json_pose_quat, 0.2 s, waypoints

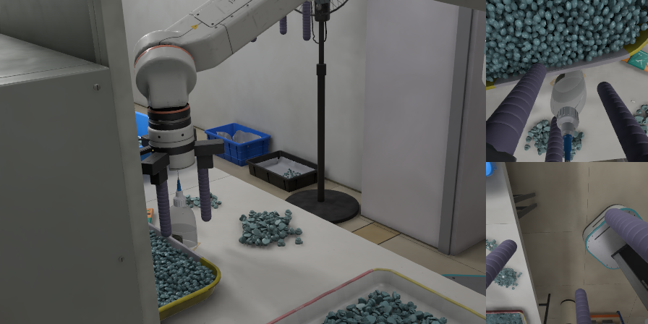R 591 38 274, 0 0 -100, 0 -100 0, 116. L 721 497 52, 0 0 -100, 74 -68 0, 70. Camera 484 1274 446, 15 -92 -35, -99 -15 -5
{"right": {"position": [0.591, 0.038, 0.274], "rotation": [0.001, 1.000, 0.000, -0.001], "gripper": 0.116}, "left": {"position": [0.721, 0.497, 0.052], "rotation": [0.001, 0.916, 0.402, 0.001], "gripper": 0.070}}

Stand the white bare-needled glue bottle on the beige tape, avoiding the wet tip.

{"right": {"position": [0.592, 0.037, 0.274], "rotation": [0.000, 1.000, 0.000, 0.000]}, "left": {"position": [0.721, 0.497, 0.056]}}
